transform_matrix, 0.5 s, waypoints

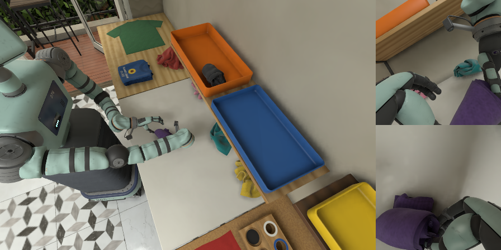R 526 -47 817, -81 24 -53, 57 16 -81, 8, tips 13 27 105, 18 48 105, 4 48 106. L 474 28 853, 58 -9 -81, -76 -40 -50, 61, tips 13 -2 104, 18 -76 105, 3 -76 105. Base. Camera 586 -464 1696, 6 50 -86, 100 -10 1
right matrix: 0.115 0.569 -0.814 0.526 0.957 0.155 0.244 -0.047 0.265 -0.808 -0.527 0.817; gripper: 0.008; thumb: 0.013 0.027 0.105; index: 0.018 0.048 0.105; middle: 0.004 0.048 0.106
left matrix: 0.279 -0.765 0.581 0.474 -0.912 -0.400 -0.089 0.028 0.300 -0.505 -0.809 0.853; gripper: 0.061; thumb: 0.013 -0.002 0.104; index: 0.018 -0.076 0.105; middle: 0.003 -0.076 0.105
base: 0.000 0.000 0.000

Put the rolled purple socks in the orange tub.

right matrix: 0.116 0.569 -0.814 0.526 0.957 0.155 0.244 -0.046 0.265 -0.808 -0.527 0.817; gripper: 0.006; thumb: 0.013 0.030 0.104; index: 0.018 0.046 0.105
left matrix: 0.394 -0.724 0.566 0.476 -0.889 -0.457 0.035 0.004 0.233 -0.517 -0.823 0.839; gripper: 0.068; thumb: 0.013 0.001 0.104; index: 0.018 -0.080 0.105; middle: 0.003 -0.079 0.105
